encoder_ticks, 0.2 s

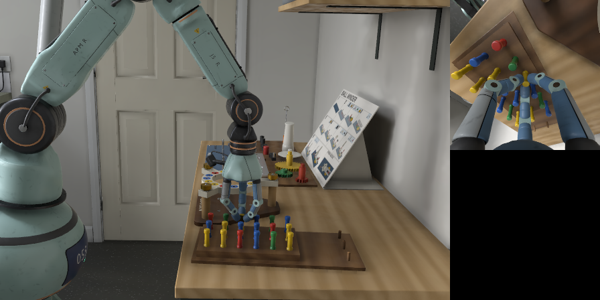R joints -5 23 115 -2 33 -17, 418 39 64, 0 0 -100, 92 40 0, 10, tips 0 -11 148, 12 7 148, -12 7 148. Torso joints 244. Base. Camera 350 -990 485, 2 97 -25, 100 -2 2
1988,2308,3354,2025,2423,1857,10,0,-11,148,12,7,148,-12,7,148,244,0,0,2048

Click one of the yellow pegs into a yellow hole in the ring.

1989,2291,3352,2027,2441,1855,0,0,-2,142,-2,-1,139,1,-1,139,243,0,0,2048
